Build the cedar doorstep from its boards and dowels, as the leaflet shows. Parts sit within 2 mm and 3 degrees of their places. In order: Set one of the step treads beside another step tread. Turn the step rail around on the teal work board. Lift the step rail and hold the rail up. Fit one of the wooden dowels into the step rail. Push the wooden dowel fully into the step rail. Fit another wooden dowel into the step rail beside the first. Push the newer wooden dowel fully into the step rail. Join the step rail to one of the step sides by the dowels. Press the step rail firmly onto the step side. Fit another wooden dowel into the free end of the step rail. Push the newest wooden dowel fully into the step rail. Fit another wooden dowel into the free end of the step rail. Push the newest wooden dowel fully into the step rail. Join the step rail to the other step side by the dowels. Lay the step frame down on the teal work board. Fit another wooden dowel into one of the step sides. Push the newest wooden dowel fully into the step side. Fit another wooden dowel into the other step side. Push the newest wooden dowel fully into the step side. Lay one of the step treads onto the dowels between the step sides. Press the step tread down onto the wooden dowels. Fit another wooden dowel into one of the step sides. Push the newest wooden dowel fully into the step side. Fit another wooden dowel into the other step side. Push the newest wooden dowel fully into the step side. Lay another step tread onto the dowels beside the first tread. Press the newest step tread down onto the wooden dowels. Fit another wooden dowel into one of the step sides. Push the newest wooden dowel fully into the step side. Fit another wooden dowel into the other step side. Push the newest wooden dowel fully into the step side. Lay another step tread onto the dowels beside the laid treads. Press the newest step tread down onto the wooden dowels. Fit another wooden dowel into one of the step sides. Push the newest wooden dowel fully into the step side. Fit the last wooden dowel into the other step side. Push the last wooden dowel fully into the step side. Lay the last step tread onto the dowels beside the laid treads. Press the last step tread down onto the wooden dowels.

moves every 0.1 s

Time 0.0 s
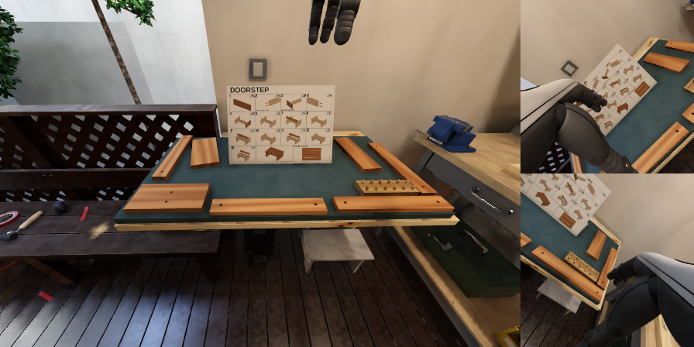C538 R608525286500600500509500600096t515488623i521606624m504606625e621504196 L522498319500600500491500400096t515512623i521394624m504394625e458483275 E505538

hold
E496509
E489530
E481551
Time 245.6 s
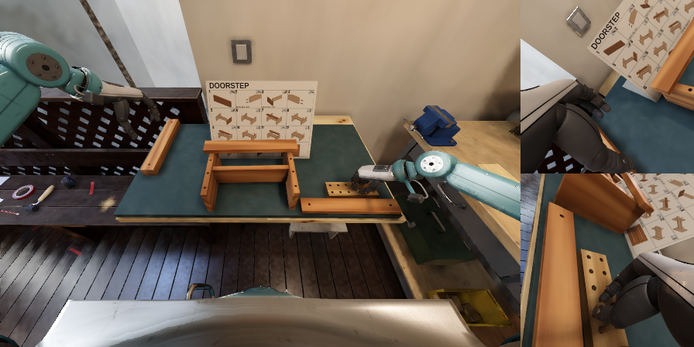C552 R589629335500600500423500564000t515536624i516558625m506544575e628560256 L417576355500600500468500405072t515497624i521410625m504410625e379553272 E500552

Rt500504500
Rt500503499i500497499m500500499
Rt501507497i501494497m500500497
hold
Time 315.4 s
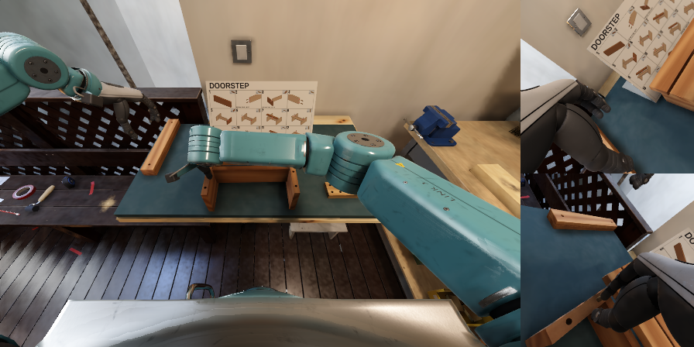C552 R460605335499600501458498591008t515532624i515565627m506543574e544558302 L418576354501600500468500405072t515496624i521410625m504410625e375539269 E500552

R509481499
R519477500e517484507
R531484501i500502499e530486508
R544490503e543493506
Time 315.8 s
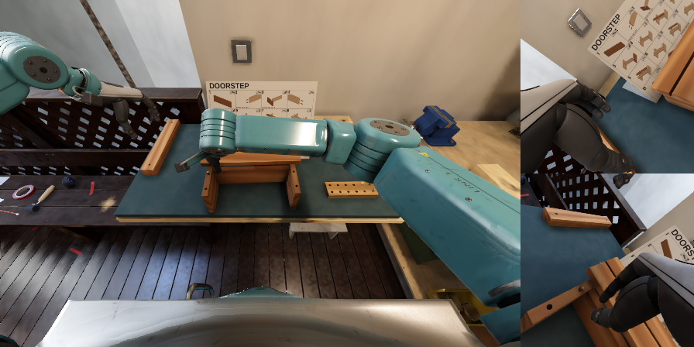C551 R468598335500600500458500591005t515532624i516559625m506543574e552553305 L418575354501600500468501405072t515496624i521410625m504410625e375539269 E500552

R554493504i499503500e552496503
R559495503
R561499502
R561501503i500501500
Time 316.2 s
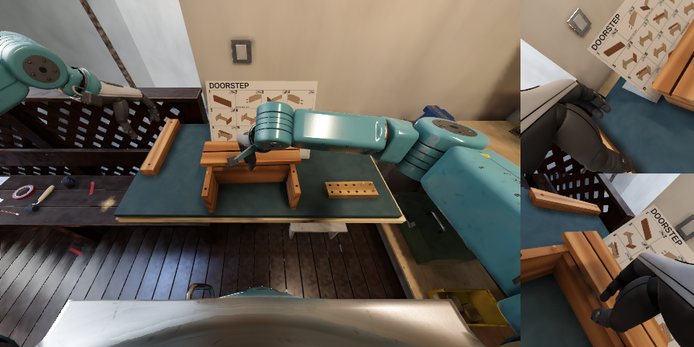C552 R495596336500600500458500591006t515532624i515562625m506543574e576552304 L418575354501600500468500405072t515496624i521410625m504410625e374539269 E500552

R561501503
R561500503e556495478 L500500500
R562500503e553492474
R562500503e551493469
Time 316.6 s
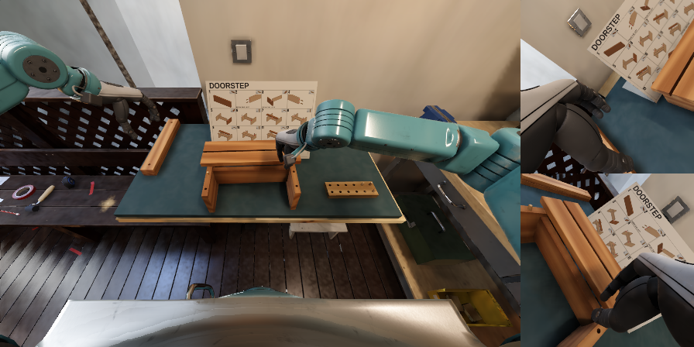C552 R522596338500600500458500591006t515532624i516562625m506543574e600551295 L418575354501600500468500405072t515496624i521410625m504410625e374539269 E500552

R561501503e546493466
R561501503
R561500503
R561500503
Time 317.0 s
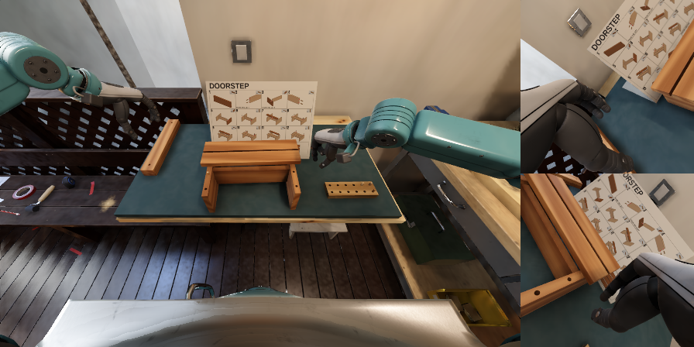C552 R548596339500600500458500591006t515532624i516562625m506543574e619548279 L418576354501600500468500405072t515496624i521410625m504410625e374539269 E500552

R561500504
R561501504
R561504503
R556512502
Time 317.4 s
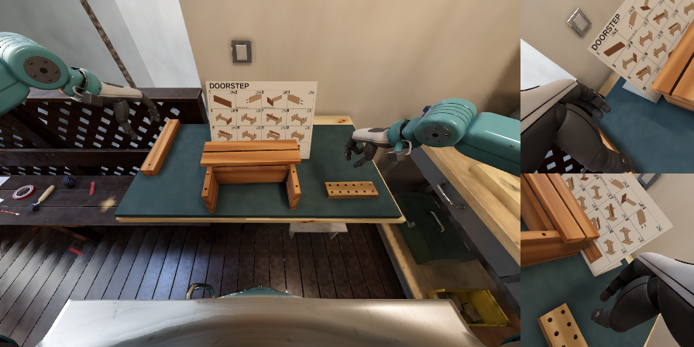C552 R574597340500600500458500591006t515532624i516562625m506543574e629545263 L418576354501600500468500405072t515496624i521410625m504410625e374539269 E500552

R550523502
R541537502
R533547502
R526548502e499508500
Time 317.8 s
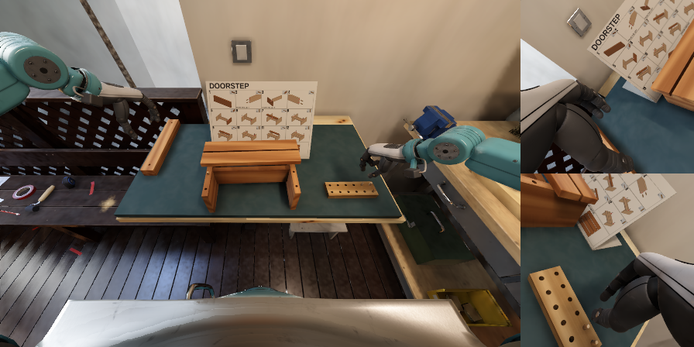C552 R591614341500600500458500591006t515532624i516562625m506543574e631547256 L418576354501600500468500405072t515496624i521410625m504410625e374539269 E500552

R520542501
R514531501
R509522500
R504511500
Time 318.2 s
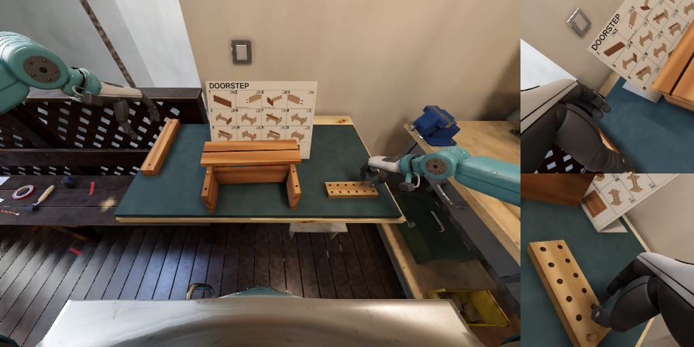C552 R597626341500600500458500591006t515532624i516562625m506543574e631550258 L418576354501600500468500405072t515496624i521410625m504410625e374539269 E500552

R501503500
hold
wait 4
R500499500
hold
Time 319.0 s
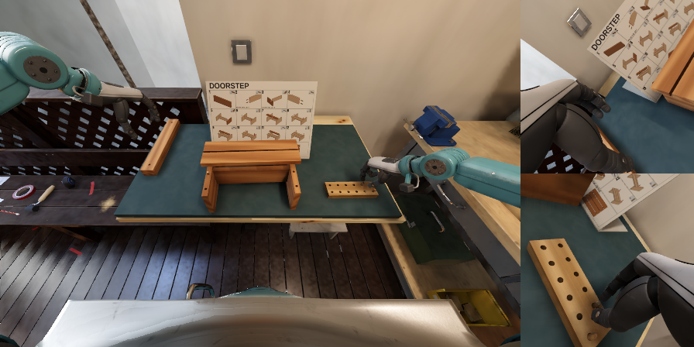C552 R597626341500600500458500591006t515532624i516562625m506543574e630550258 L418576354501600500468500405072t515496624i521410625m504410625e374539269 E500552

hold
hold
R498503503
R497507506
R498509504
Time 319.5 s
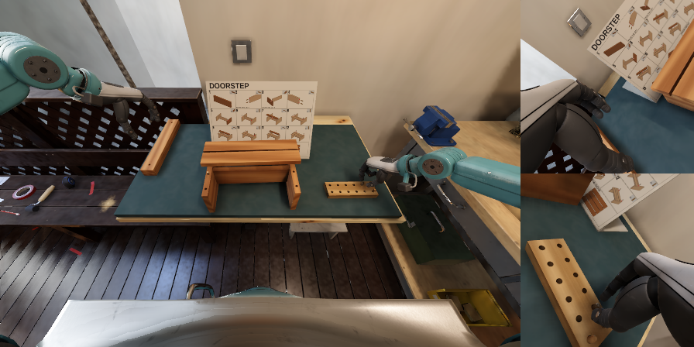C552 R596627342500600500458500591006t515532624i516562625m506543574e630551259 L418576354501600500468500405072t515496624i521410625m504410625e374539269 E500552

R499509501
R500506500501500500500
hold
hold
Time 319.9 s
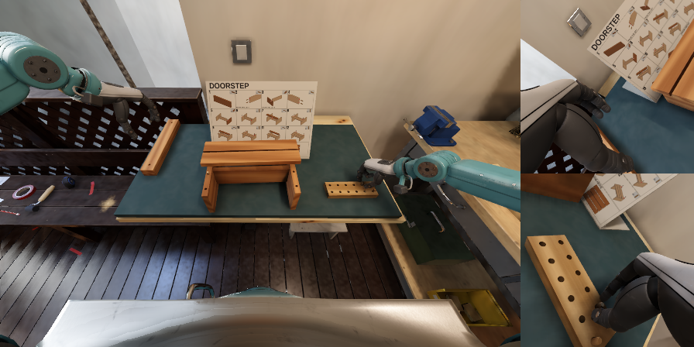C552 R596630343500600500458500591006t515532624i516562625m506543574e629552260 L418576354500600500468500405072t515496624i521410625m504410625e374539269 E500552

R500500500t500502500i500498500
Rt500505500i500495500
hold
Rt500504500i500495500
Rt500504500i501495500
